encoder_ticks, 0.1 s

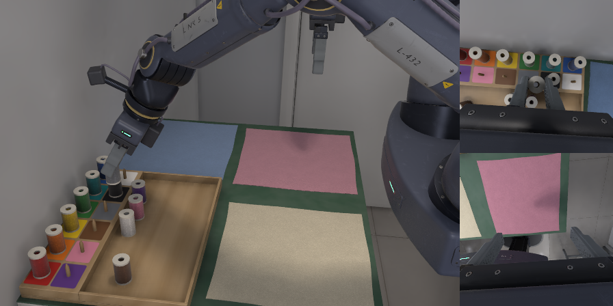R joints -18 2 -7 126 -23 58 25, 315 -202 221, 0 0 -100, 0 -100 0, 110. L joints -6 55 10 79 -64 34 55, 664 99 113, 50 0 -87, 0 -100 0, 25. Torso joints 541. Base. Camera 365 810 570, 11 -86 -50, -99 -13 1
1841,2075,1970,3483,1785,2706,2331,110,1984,2676,2162,2946,1321,2436,2674,25,541,0,0,2048

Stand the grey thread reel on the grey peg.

1840,2074,1971,3482,1785,2708,2331,110,2012,2700,2161,2917,1322,2419,2644,22,540,0,0,2048
